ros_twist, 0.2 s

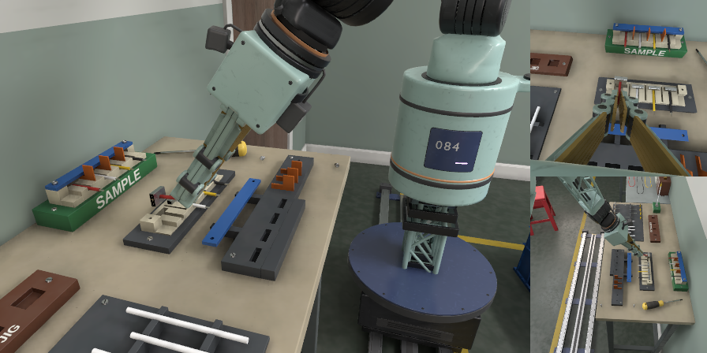R 749 -448 74, 4 -59 -81, -100 4 -7, 4. Base. Camera 1170 -202 336, -85 -27 -46, -29 96 -2

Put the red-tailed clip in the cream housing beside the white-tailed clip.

twist: {linear: {x: -0.012, y: -0.002, z: -0.057}, angular: {x: -0.17, y: 0.20, z: 0.08}}
gripper: {position: 0.000}
cmd_vel: {linear: {x: 0.000, y: 0.000}, angular: {z: 0.00}}
